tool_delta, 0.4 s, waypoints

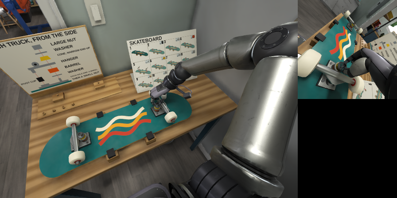R 39 512 373, 0 100 0, -98 0 -18, 5, tips 13 27 104, 13 51 105, 6 38 53, -8 35 48. Base. Head -25 52. Camera 636, 0 79 62, 100 0 0

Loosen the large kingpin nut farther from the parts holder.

R501500499500500509495t500501500i500499500r500501499 B500500500
